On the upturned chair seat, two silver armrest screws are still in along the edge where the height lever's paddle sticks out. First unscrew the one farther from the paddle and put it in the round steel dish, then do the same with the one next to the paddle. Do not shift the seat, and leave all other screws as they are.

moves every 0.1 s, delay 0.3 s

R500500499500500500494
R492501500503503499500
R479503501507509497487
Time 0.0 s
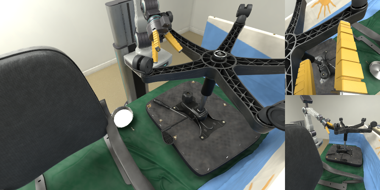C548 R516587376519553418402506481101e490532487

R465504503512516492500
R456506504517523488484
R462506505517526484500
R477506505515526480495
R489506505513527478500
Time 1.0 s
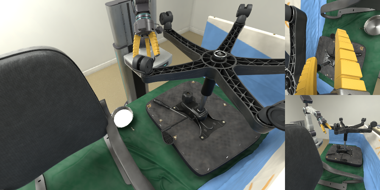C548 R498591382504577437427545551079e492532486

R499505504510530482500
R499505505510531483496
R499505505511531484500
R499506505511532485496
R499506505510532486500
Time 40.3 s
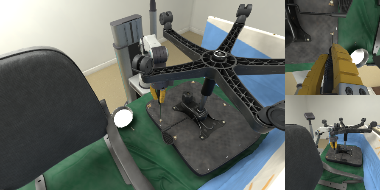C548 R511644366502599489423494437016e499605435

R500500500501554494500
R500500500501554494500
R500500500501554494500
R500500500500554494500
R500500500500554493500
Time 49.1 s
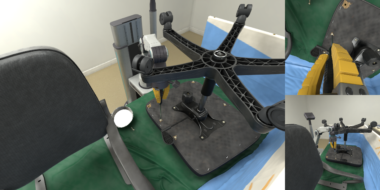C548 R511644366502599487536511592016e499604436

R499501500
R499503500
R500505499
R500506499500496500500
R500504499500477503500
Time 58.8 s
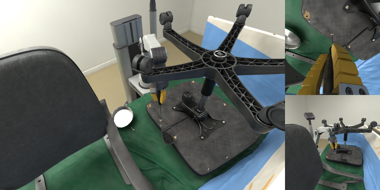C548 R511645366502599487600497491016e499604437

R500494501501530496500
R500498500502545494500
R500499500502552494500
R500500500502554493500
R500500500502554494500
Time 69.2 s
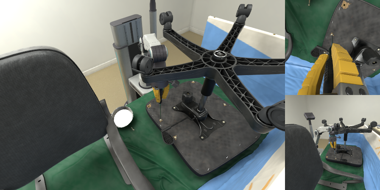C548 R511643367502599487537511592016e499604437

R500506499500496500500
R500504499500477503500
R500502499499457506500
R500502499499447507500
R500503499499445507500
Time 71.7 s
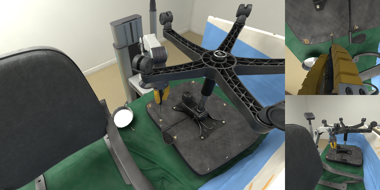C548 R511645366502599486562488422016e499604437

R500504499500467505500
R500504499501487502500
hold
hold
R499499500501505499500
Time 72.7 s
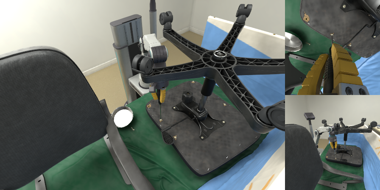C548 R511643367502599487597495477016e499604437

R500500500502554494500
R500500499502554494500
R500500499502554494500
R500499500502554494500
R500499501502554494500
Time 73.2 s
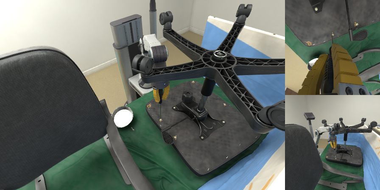C548 R511643367502599488534488407016e499604436

R500500500501554494500
R500500500501554494500
R500500500501554494500
R500500500501554494500
R500500500501554494500
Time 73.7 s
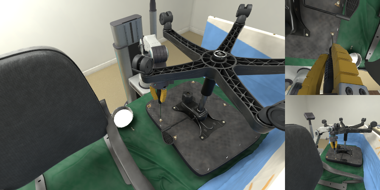C548 R511643366502599489437492422016e500605435

R500499500501554494500
R500499500501554494500
R500500500501554494500
R500500500501554494500
R500500500501554493500
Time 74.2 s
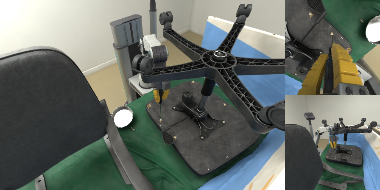C548 R511643367502599489401503513016e499605435

R500499500501554493500
R500499500501554493500
R500500499501554493500
R500500499501554493500
R500500500501550493500
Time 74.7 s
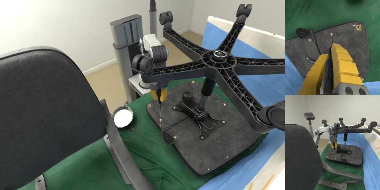C548 R511643367502599488459512591016e499604436

R500500500500532496500
hold
hold
R500500500500500500500
hold
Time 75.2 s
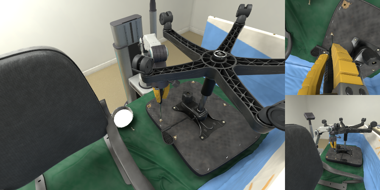C548 R511643367502599487537511592016e499604436

hold
R499501500
R499502500
R499504499
R500506499500497500500
R500504499500477503500
R500502500499456506500
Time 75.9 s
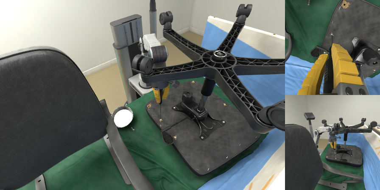C548 R511644367502599487537511592016e499604437

R500502500499447507500
R501502500500445507500
R501502500500444507500
R501502500500444507500
R500502500500444507500
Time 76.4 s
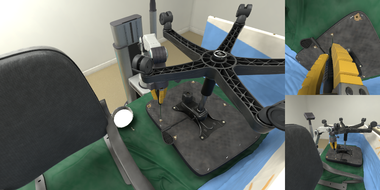C548 R511645366502599487475514596016e499603437

R500503500501443507500
R500503501501443507500
R500503501501444507500
R500503501501444507500
R500503501501444507500
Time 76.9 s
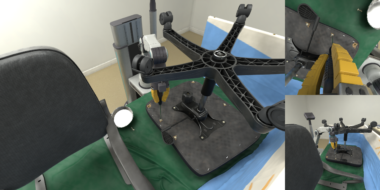C548 R511645366502599487404505526016e499604436

R500503501501444507500
R500503501501444507500
R500503501501443507500
R499503502500443507500
R499503502500444507500
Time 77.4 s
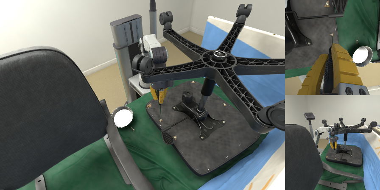C548 R511645366502599487428493431016e499604436

R499503501500444507500
R499503500500444508500
R499503500500444507500
R499503500500444508500
R499503500499444508500
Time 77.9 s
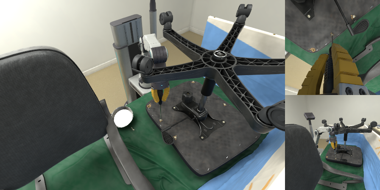C548 R511644366502599487524486404016e499604437

R499503500499444508500
R499503500499447507500
R499504499500466505500
hold
hold
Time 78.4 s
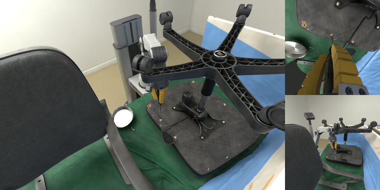C548 R511644366502599486593493463016e499604437

hold
R499499500501505500500
R499495500501513498500
R499494501502530496500
R499497500502545494500
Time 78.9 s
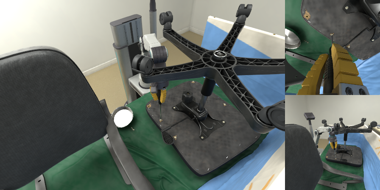C548 R511644366502599486599496490016e499604437

R500500499502552494500
R500500500502554494500
R500500500502554494500
R500499500502554494500
R500500500502554494500
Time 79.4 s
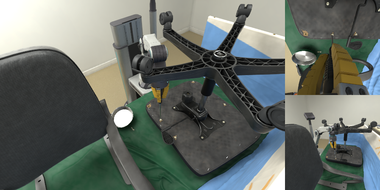C548 R511643367502599488568490427016e499604436

R500500500501554494500
R500500500501554494500
R500499500502554494500
R500500500502554494500
R501500500501554494500
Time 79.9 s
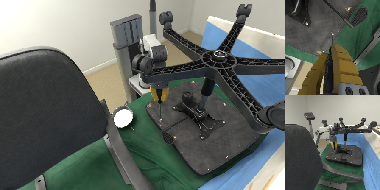C548 R510643367502599489473489404016e499605435

R501500500501554494500
R500500500501554494500
R500500500501554494500
R500499500501554494500
R500499500501554494500
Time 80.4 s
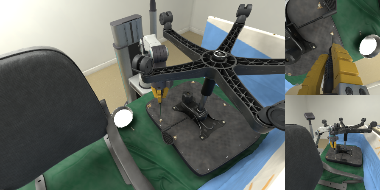C548 R511643367502599489404499473016e499605435

R500500500501554494500
R500500500500554493500
R500500499500554493500
R500499500501554493500
R500500500501554493500
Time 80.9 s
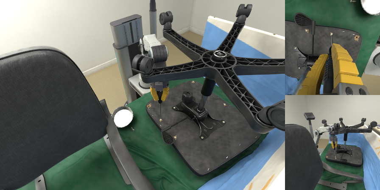C548 R511643367502599488427509567016e499605435

R500500500501554493500
R500500500501550493500
R499500499501531496500
R499500499500511499500
R500500500500502500500
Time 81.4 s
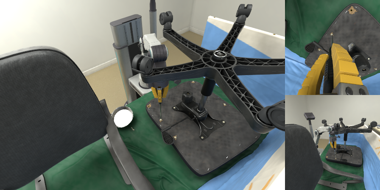C548 R511643367502599487519512597016e499604437

hold
R500499500500500500500
hold
R499501499
R499503499
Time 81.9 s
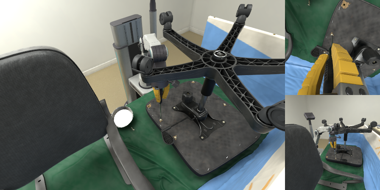C548 R511643367502599487537511592016e499604437

R500505499
R500505500500497500500
R500504500500477503500
R500502500499456506500
R500502499500447507500
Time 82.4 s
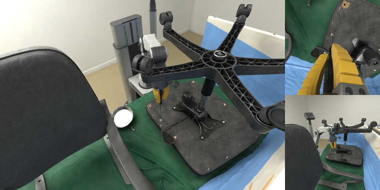C548 R511644366502599487537511592016e499604437

R500502500500445507500
R500502500500444507500
R500502500500444507500
R500502500500444507500
R500502501500444507500
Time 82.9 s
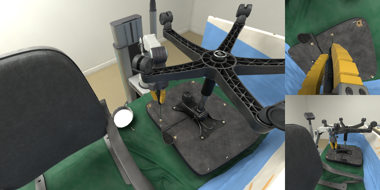C548 R511645366502599487455513589016e499604437

R500502501501444507500
R500503501501444507500
R500503501501444507500
R500503501501444507500
R500503501501443507500
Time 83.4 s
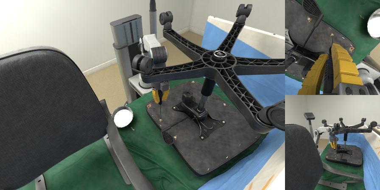C548 R511644366502599487400503506016e499604436

R499503501501443507500
R499503501501444507500
R499503501500444507500
R499503501500444507500
R499503501500444507500
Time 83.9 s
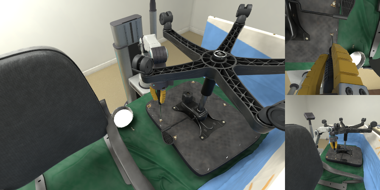C548 R511644366502599487445490417016e499604436

R499503500500444507500
R499503500500444507500
R499503500500444507500
R499503500499444507500
R498503500499444507500
